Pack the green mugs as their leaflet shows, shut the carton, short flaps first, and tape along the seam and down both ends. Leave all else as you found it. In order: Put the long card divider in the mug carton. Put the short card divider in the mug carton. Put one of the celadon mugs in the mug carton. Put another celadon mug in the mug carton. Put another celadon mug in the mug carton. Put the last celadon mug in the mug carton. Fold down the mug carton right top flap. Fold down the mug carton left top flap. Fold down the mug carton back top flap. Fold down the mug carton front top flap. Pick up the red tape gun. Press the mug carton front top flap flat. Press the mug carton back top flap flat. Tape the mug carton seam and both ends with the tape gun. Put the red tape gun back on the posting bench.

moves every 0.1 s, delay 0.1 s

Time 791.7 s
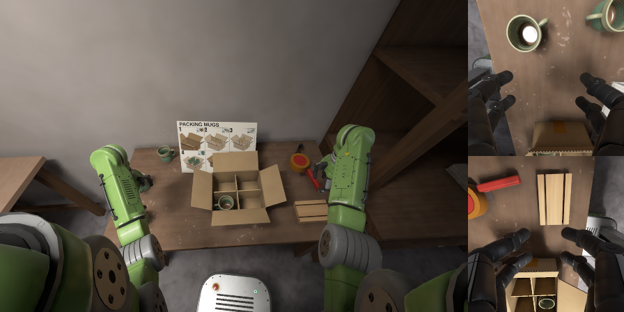C552 R587659343501600500505500400040t518472647i518528646m482528646r482472646e560610271 L401674335501600500494500600086t519551646i518449646m482449646r482551646e439632271 E505552

L460523476499470501500
L474534482499471501500
L489535487500477501500
L499528492500485501500
L503516495500492501500
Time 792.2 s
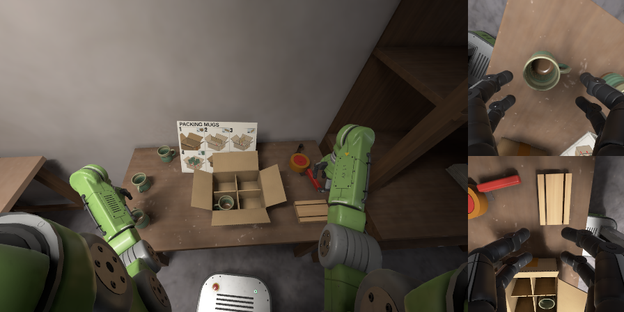C552 R588659343501600500505500400040t518472647i518528646m482528646r482472646e561610271 L386688325501600500448500586086t519551646i518449646m482449646r482551646e435637268 E505552

hold
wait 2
L500500499
hold
hold
L501500499
